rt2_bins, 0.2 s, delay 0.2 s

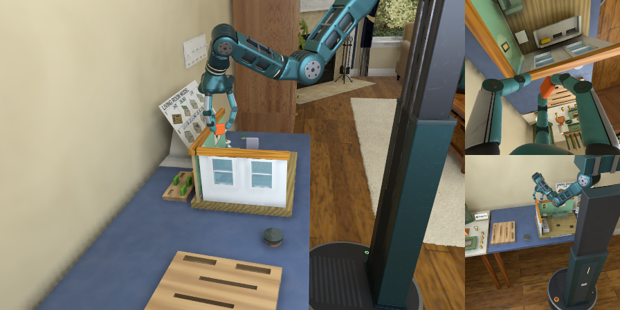R 516 232 289, -5 16 -99, -66 73 15, 38, tips 0 -31 152, 22 13 155, -22 13 155. Base. Camera 284 1108 631, 19 -88 -44, -98 -19 -5

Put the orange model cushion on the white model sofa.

0 110 113 101 132 127 91 195 128 128 128 128 128 128 128 128 128 128 128 128
